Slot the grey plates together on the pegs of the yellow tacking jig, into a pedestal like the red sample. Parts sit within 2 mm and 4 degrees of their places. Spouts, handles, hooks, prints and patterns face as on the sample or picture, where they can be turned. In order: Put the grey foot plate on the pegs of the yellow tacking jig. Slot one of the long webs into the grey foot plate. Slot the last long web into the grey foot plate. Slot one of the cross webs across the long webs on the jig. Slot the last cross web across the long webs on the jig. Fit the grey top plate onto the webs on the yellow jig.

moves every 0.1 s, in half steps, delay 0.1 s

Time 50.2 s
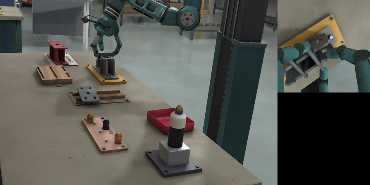C520 R471595628487594531560482578046t500463652i513507646m464521652e552551611

R500512500m524488492
R500506500m524488492
Rm524488492
Rm524488492
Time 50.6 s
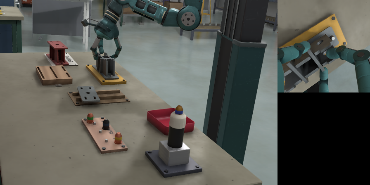C520 R471597628487594531560482578046t500463652i513507646m464521652e552551611

Rm524488492
Rt500514496m519491495
Rt500505499m506497499
R500500500t500499500m499500500
Rt500499500i501501500
R500496500t500498500i502501500m499501500
R500482500t500498500i503502501m499501500
R501466494t500495500i509505502m496503500
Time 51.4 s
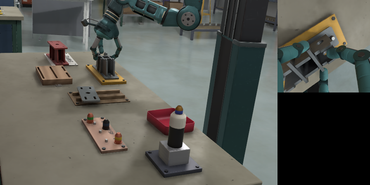C520 R471597628487594531560482578049t500460653i513508646m462522652e552551611

R500462467496494499500t500489500i522512505m490506500
R497470435492484499500t500488500i526515506m489506500
R498484410488474498500t500493500i522513504m494504500
R496494398487468496500i513508502m499501500
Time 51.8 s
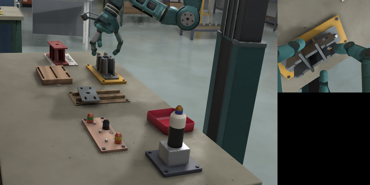C520 R471590621486595528556484581076t500450653i531518651m454527653e551551611

R497500394485464495500m502499500
R497504392483464495500i503502500m503498500
R497506394483464493500
R495510393483464491500
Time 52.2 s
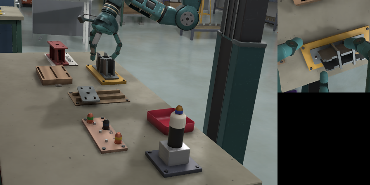C520 R470590596484598512531493595088t500448653i544526652m454527652e547551609

R495512393483464491500
R495514393483464491500
R495516393486462489500
R495518393486462487500
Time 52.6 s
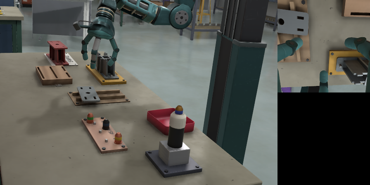C520 R469593576488599500508501600088t500448653i545526652m455526652e540550607

R494522395488464488500
R494526399488466488500
R495530414490472490500
R496532430493480493500
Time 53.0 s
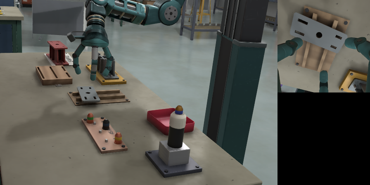C520 R468597553499600490482510598087t500448653i545526652m455526653e527546599

R498534455496488497500
R500530478
R501518494498500500500
R500506500
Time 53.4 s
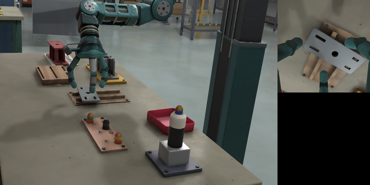C520 R468604542504599487472513595087t500448653i545526652m455526653e521542594

hold
hold
hold
R500510502t500503500i497499500m502499500
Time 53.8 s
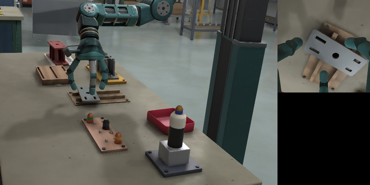C520 R468605542504599487473514595087t500448653i545526652m455526653e521542594

R501520504t500508500i493496500m507496500
R501522504t500512500i490494500m510494500
R500516502t500512500i490494500m510494500
R500510500t500512500i490494500m510494500
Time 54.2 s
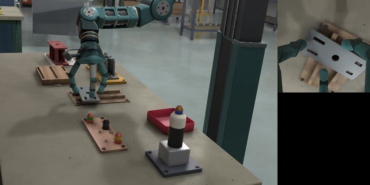C520 R468609543504599487473514595070t500457653i538522652m462522653e520542594

R500506498t500512500i490494500m511494500
R500504498508500501500t500506500i499500500m501499500
R503506496517500505500t500502499i493496498m507496498
Rt500500498
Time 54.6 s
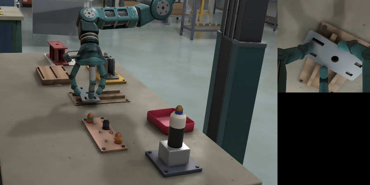C520 R468609543503599490473510596056t500469653i534519653m466520653e520541593

R500504498506500501500
Rt500504499i491495498m510495498
Ri490494498m511494498
Rt500505499i489493497m512493497
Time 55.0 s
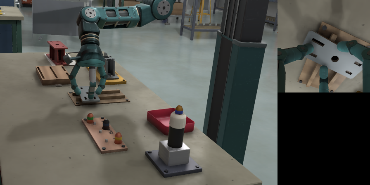C520 R468609543501600495472505596052t500471651i532519652m468519652e520541592

Rt500503499i487493497m513493496
Rt500503499i486492496m514492496
Rt500503499i485491495m515491495
Rt500503499i484491495m516491495
Rt500503499i483490494m517490494
Rt500503499i482489494m518489494
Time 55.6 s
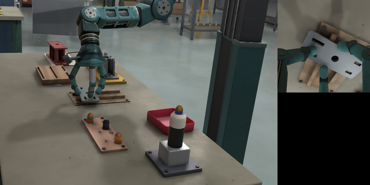C520 R468609543501600495472505596047t500478649i532519652m468518652e520541592

Rt500503499i480489493m519489493
Rt500503499i479488493m521488493
Rt500503499i478487492m522488492
R502504500t500503499i477487491m523487491
R499488504500498500500i476486491m524486491
R496464509500494500500t500502499i475486490m525486490
R484450520498476500500t500503499i474485489m526485489
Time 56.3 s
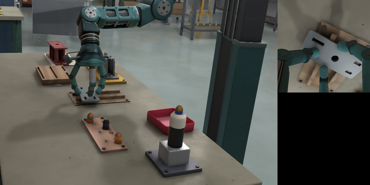C520 R468609543501600495472505596044t500483647i532518652m468518653e520541592

R480454533500454498500t500503499i473484488m527484488
R475466538500442498500t500503499m528484487
R473474536500440498500t500502498i471483486m529483486
R469480535500438498500t500502498i470483485m530483485
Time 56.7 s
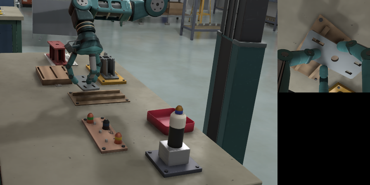C520 R464600549503600495447506584042t500486646i532518653m468518653e514538592

R465482534500438500500t500502499i469482485m531482485
R461482534500438502500i468482484m532482484
R457484535501440504500t500501500
R457484537501440506500
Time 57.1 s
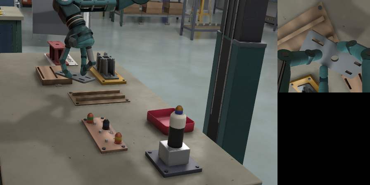C520 R457597556505600496415506553040t500488645i532518653m468518653e500527590

R458484539500440510500
R460486542500440514500
R458490543501440516500
R459490546503440515500
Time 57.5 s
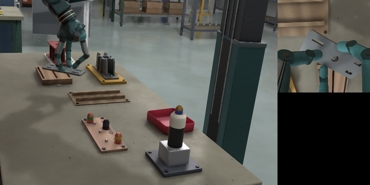C520 R448594565500600497401500512040t500488645i532518653m468518653e490515588

R463490548504440513500
R470490554504440509500
R477492559508440503500
R485490560509440496500
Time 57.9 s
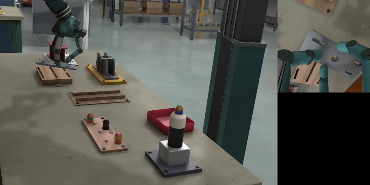C520 R440593575492600497406492468040t500488645i532518653m468518653e488512589

R491488559510440492500
R497488560510440490500
R499488561510442488500
R503490562510440490500
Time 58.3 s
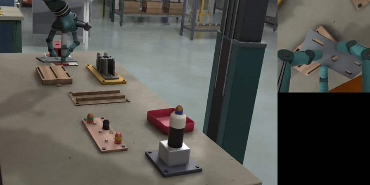C520 R438591588498600501428499431040t500488645i532518653m468518653e487512592

R508492560508440491500
R527494556505444495500
R538492549502450498500
R553492546500454500500
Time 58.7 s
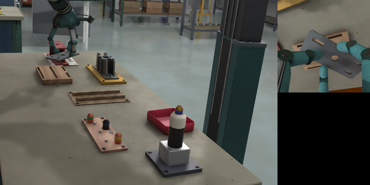C520 R441589602503600507467507406040t500488645i532518653m468518653e500529597

R565490546500452500500
R579490547500450500500
R585490550500446502500
R582490553502442502500
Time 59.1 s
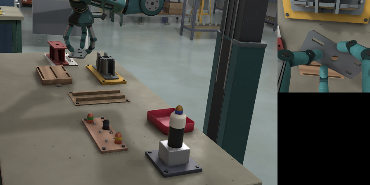C520 R453588611501600507497507400040t500488645i532518653m468518653e516541602

R574494554502446502500
R562500554500456500500
R541508542500474500500
R525514529
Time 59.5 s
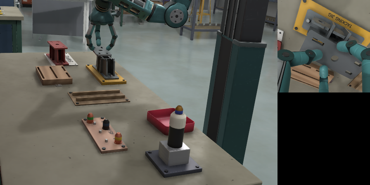C520 R469587622497600507534508406040t500488645i532518653m468518653e539550608

R512512514
hold
hold
hold
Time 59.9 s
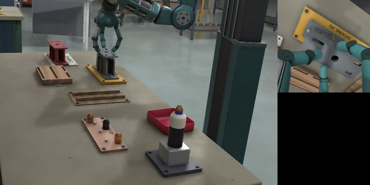C520 R472590626497600508538508408040t500488645i532518653m468518653e545551610

hold
R498504498
R499510496
R499512496
